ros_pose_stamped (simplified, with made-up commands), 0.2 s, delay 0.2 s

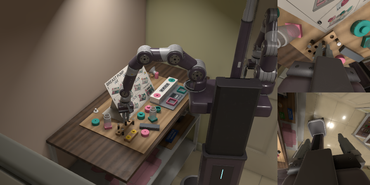R 288 -198 1140, 0 0 -100, 0 -100 0, 94. L 54 600 928, 0 1 -100, 28 -96 -1, 13. Base. Camera -1484 383 2250, 81 7 -58, 9 -100 0
right_pose: {position: {x: 0.2876, y: -0.1977, z: 1.1402}, orientation: {x: 1.000, y: 0.000, z: -0.001, w: 0.000}}
right_gripper: {position: 0.0940}
left_pose: {position: {x: 0.0540, y: 0.6001, z: 0.9285}, orientation: {x: -0.990, y: -0.142, z: 0.000, w: 0.004}}
left_gripper: {position: 0.0130}
base: {forward: 0.0000, left: 0.0000, turn_left: 0.000}

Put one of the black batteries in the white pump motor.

right_pose: {position: {x: 0.2875, y: -0.1979, z: 1.1402}, orientation: {x: 1.000, y: 0.000, z: -0.001, w: 0.000}}
left_pose: {position: {x: 0.0990, y: 0.5730, z: 0.9786}, orientation: {x: -0.990, y: -0.142, z: 0.000, w: 0.003}}
left_gripper: {position: 0.0089}
